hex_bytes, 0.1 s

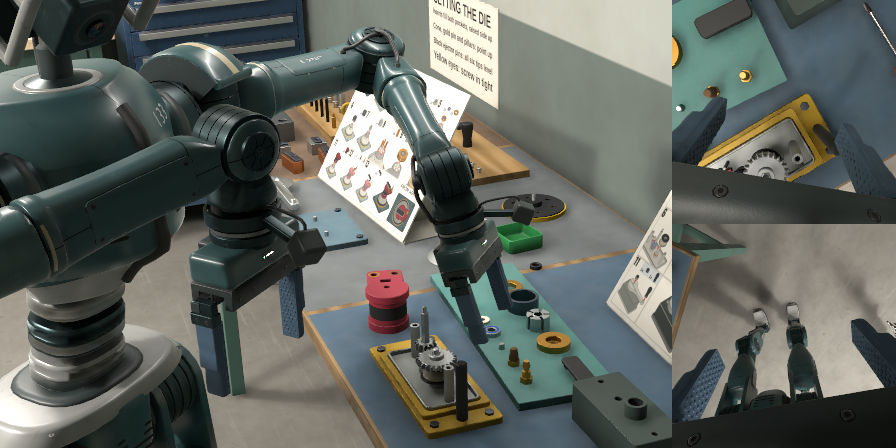R -106 505 897, 0 100 0, -53 0 -85, 110. L 167 695 1294, 27 95 -14, -44 -1 -90, 94. Base. Camera 832, -2 39 92, 100 6 0

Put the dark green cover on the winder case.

80080080080080080000083C80680D84380372C243800800800
